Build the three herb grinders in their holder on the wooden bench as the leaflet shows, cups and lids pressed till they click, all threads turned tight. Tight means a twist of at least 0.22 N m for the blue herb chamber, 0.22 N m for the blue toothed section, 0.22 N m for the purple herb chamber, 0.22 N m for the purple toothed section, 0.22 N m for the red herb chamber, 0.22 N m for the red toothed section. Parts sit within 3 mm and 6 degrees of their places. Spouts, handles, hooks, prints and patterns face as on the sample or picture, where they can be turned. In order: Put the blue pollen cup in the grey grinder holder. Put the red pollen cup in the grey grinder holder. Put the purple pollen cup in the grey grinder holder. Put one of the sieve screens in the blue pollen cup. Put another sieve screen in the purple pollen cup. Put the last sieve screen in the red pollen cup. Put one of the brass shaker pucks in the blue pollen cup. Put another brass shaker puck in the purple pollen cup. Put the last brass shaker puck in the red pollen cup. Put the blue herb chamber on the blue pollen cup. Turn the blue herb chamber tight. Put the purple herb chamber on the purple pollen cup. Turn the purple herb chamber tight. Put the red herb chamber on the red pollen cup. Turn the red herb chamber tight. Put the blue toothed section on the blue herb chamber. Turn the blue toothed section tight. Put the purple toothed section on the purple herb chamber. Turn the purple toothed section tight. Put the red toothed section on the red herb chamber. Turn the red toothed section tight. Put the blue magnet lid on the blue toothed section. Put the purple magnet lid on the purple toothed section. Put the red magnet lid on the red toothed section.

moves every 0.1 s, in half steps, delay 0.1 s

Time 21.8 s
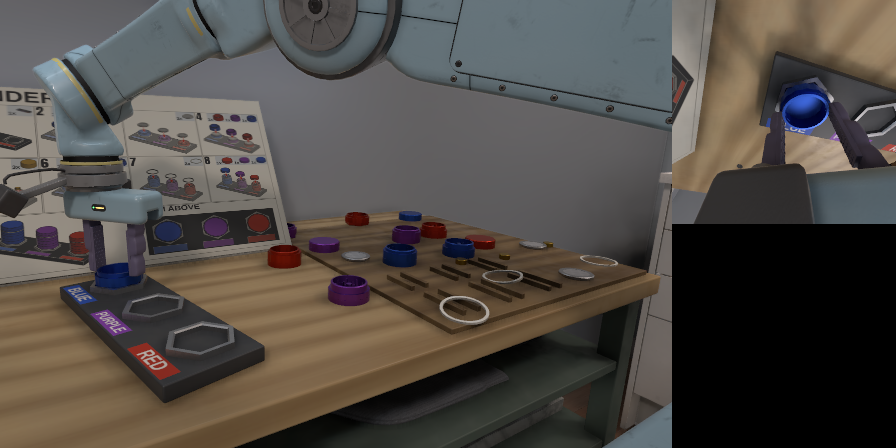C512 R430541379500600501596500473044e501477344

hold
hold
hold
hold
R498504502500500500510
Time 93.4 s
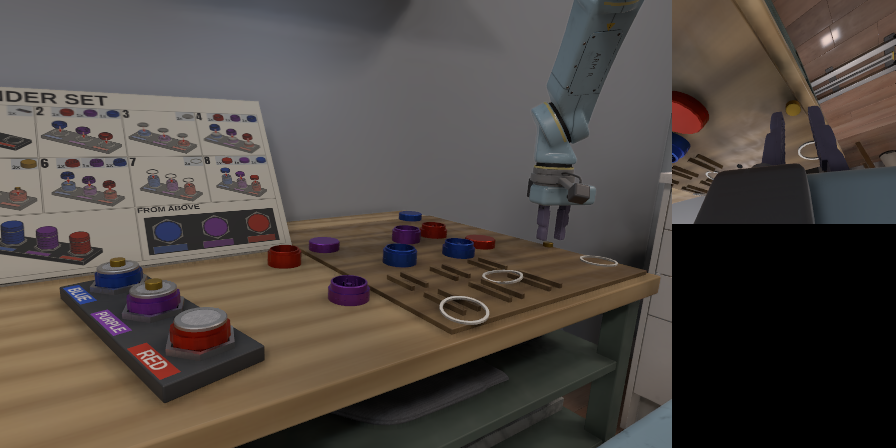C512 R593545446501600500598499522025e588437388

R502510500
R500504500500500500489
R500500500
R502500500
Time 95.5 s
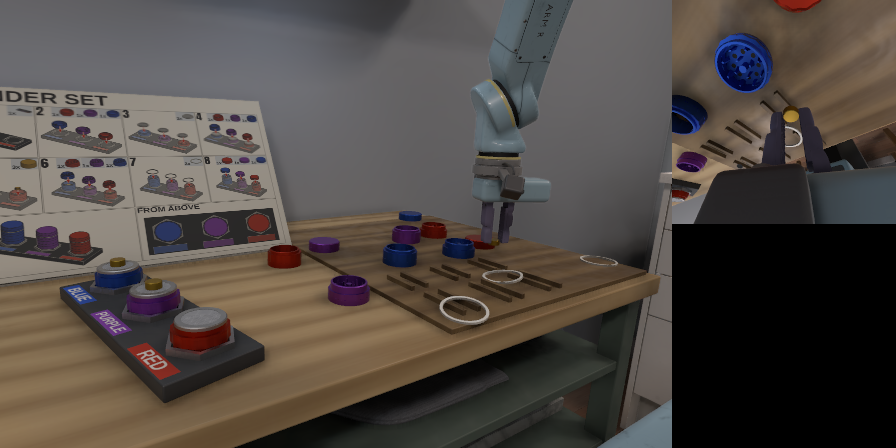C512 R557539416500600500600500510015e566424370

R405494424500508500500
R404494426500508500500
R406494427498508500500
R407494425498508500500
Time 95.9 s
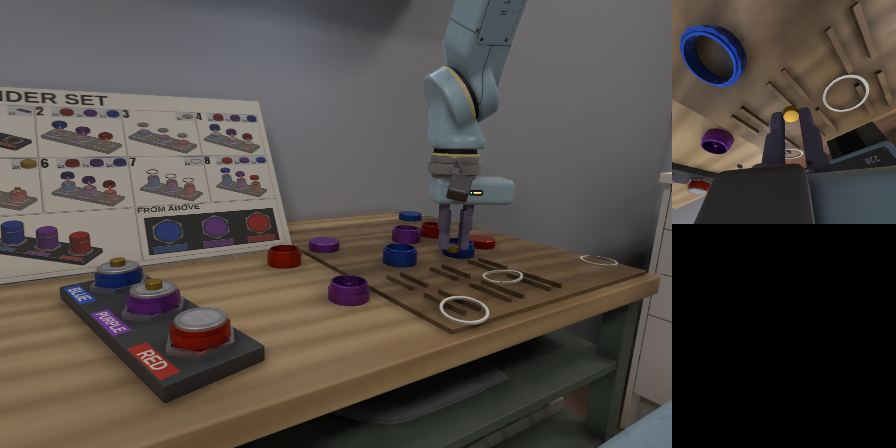C512 R536538399500600500600500504015e554421358

R407494425500508500500
R406492427500508500500
R404492426500508502500
R406494427500508502500
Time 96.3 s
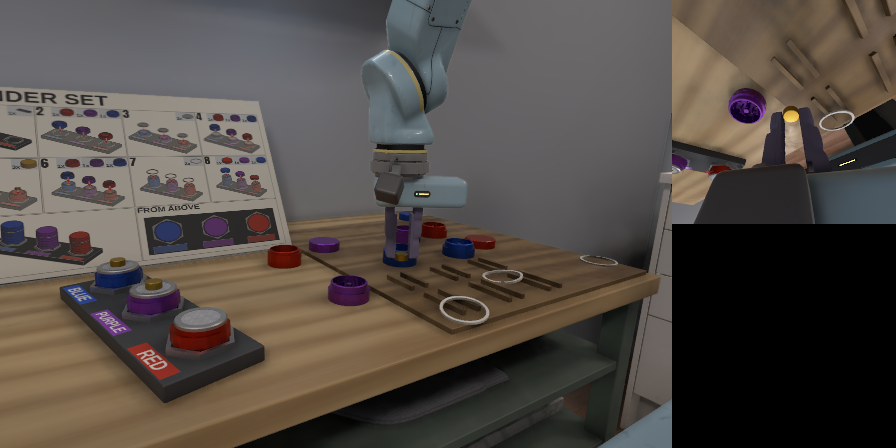C512 R516536383501600500600499497015e543420345

R406496427500508500500
R404494426500508500500
R405494424500508500500
R405494424500508500500
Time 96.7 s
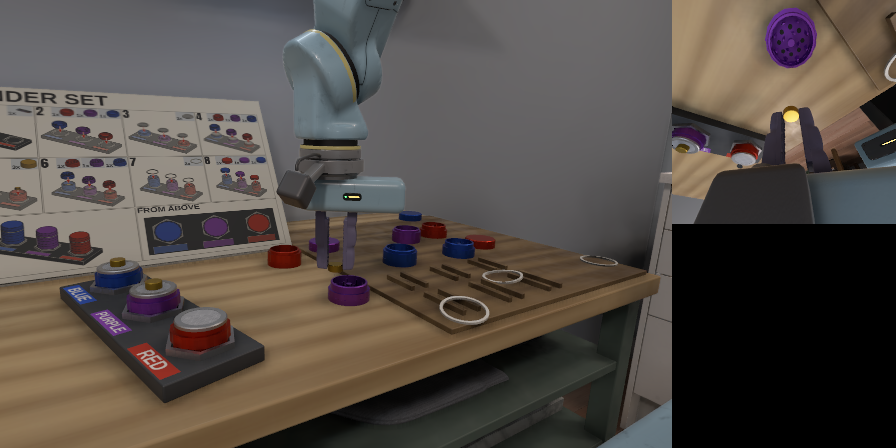C512 R496535366500600500600500491015e533422332

R406496427498508500500
R411494432498508502500
R419494435500508502500
R437496449
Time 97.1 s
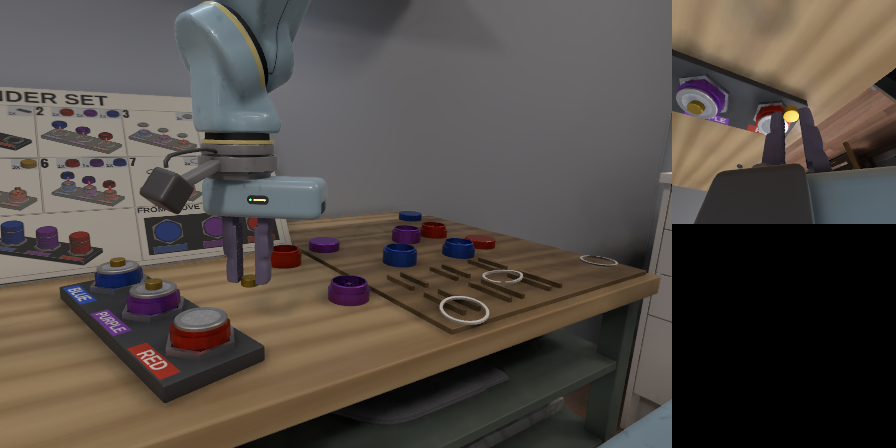C512 R476534350500600500599500485015e525426320

R458500465500502500500
R478498486500502500500
hold
R500500500
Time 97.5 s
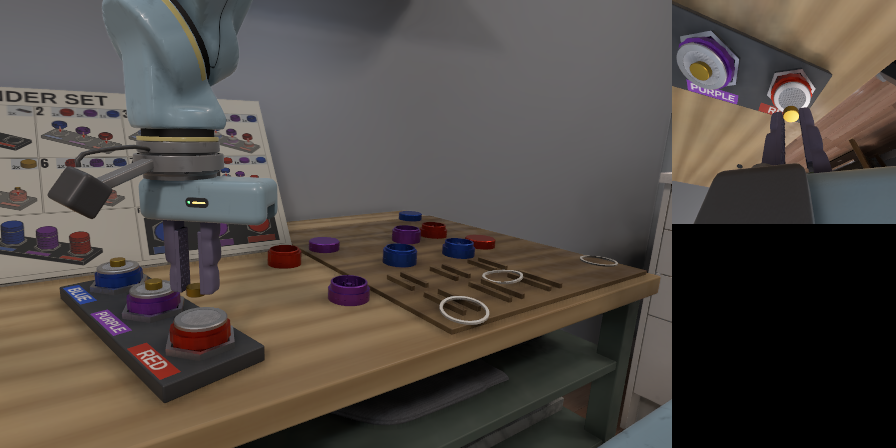C512 R468533344500600500598500482015e521429314

hold
R500502500
R502514500
R504524501
R504524501
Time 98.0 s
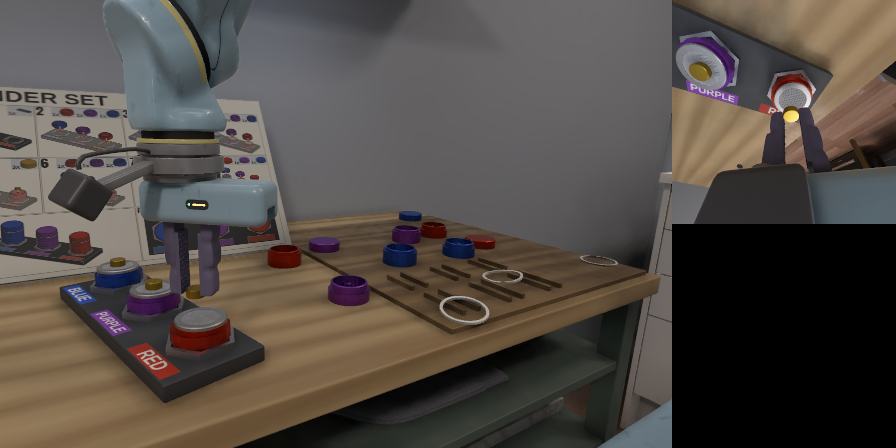C512 R468534344500600500598500482015e520430314

R502518500
R500512500
R498504500500500500509
hold
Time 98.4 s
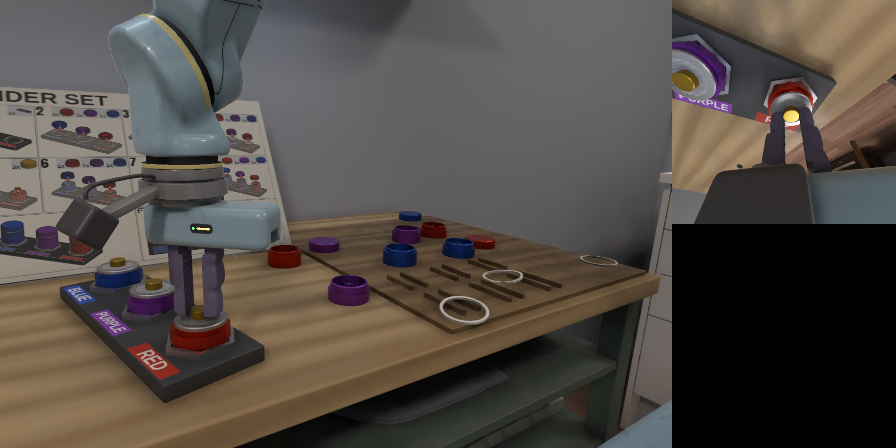C512 R469539344500600500598500482015e519432315

R496500501
hold
hold
hold
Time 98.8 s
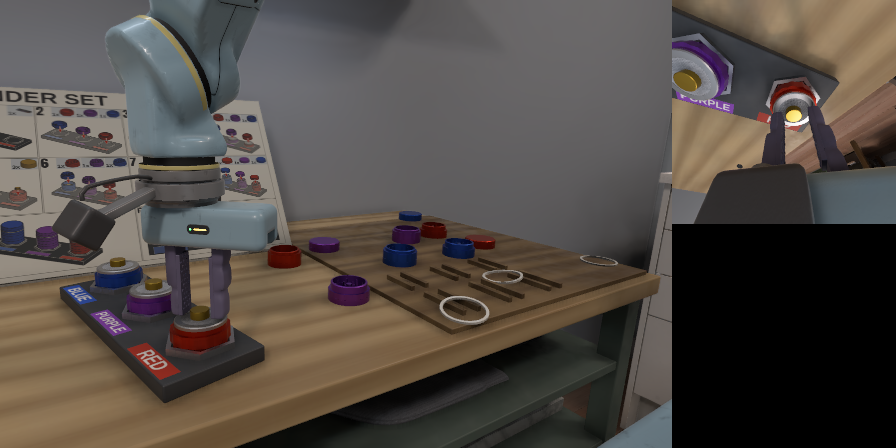C512 R468539344500600500598500482025e518432315

R507482507500494500537
R515468519500484500500
R538474544500464500500
R558492568500444500500
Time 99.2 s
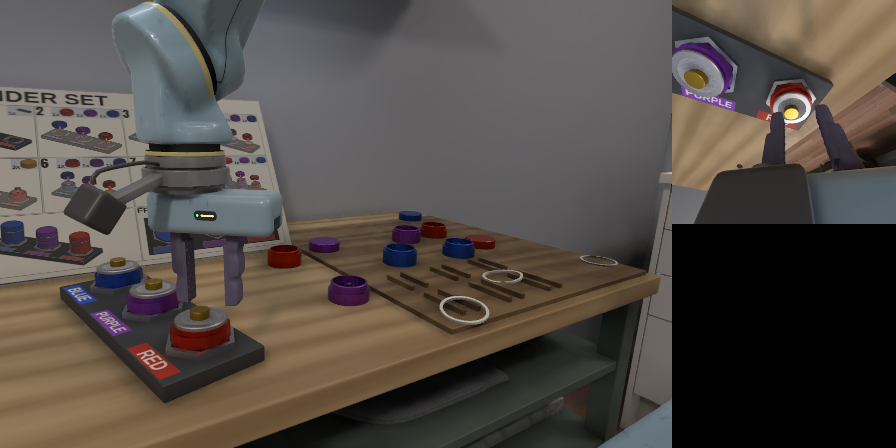C512 R470535346500600500599500488038e521430316

R571500585498434500500
R575502588500432500500
R577502586500432502500
R581502587500430502500
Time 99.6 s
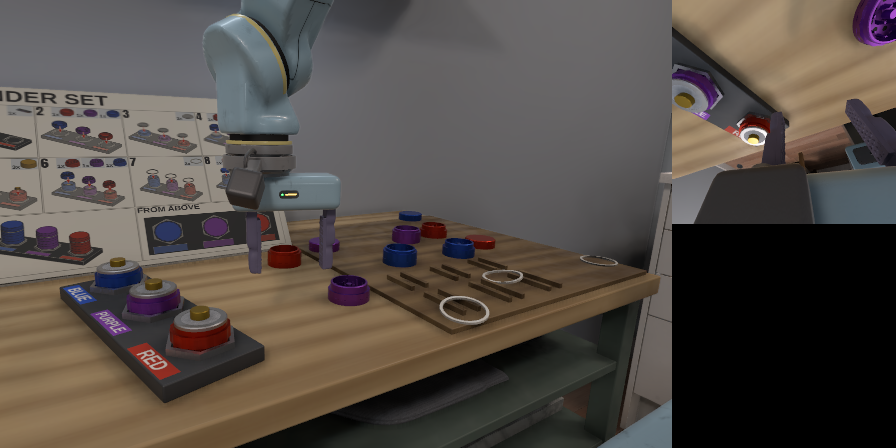C512 R483534363500600500594500533062e529425332

R582502591500430500500
R584502592500430500500
R586504592500430500500
R586504594500430500500e558502568
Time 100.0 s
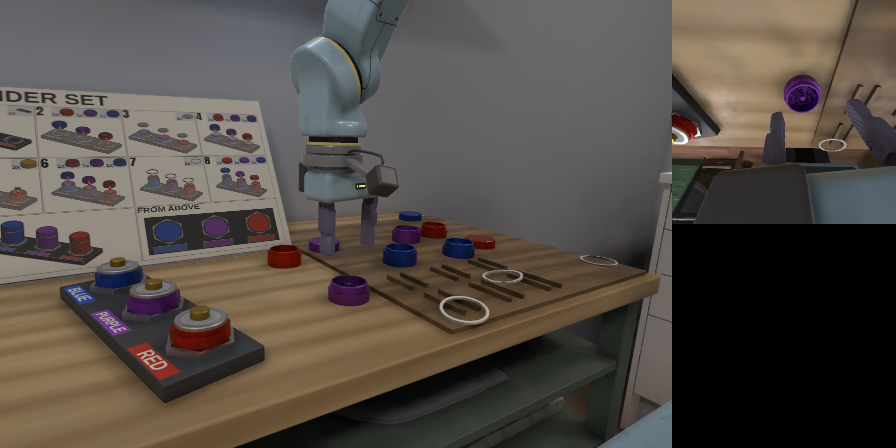C512 R501535383500600500565500576062e541423349

R584504594500432500500
R579502587502438500500
R565502572502450502500
R542500547500466502500
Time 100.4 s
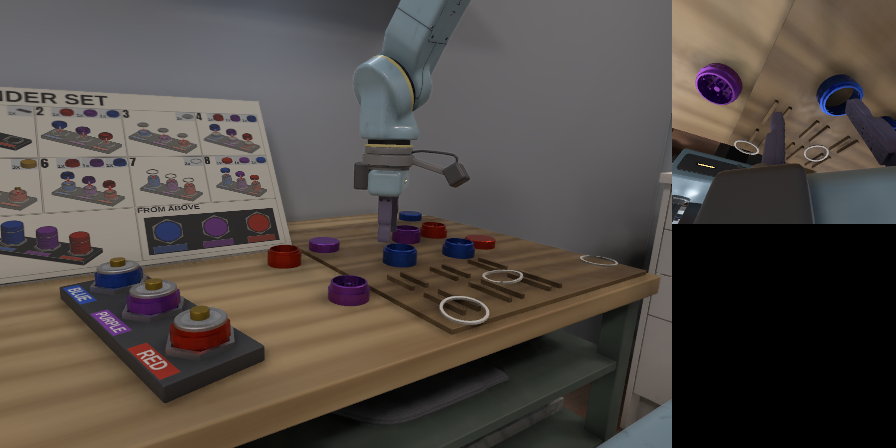C512 R519536403501600500520500598062e555424364

R520500524500484500500
hold
hold
R500502500500500500500
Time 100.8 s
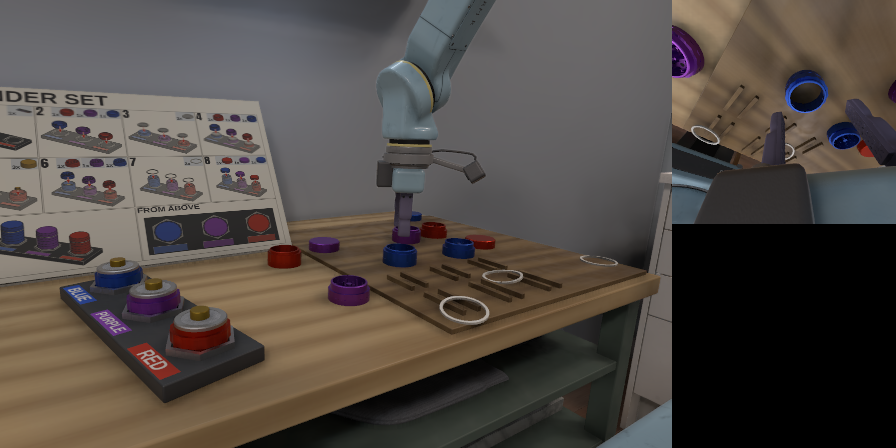C512 R525536409500600500505500600062e560425368

hold
R500502500
R500512498
R502526498
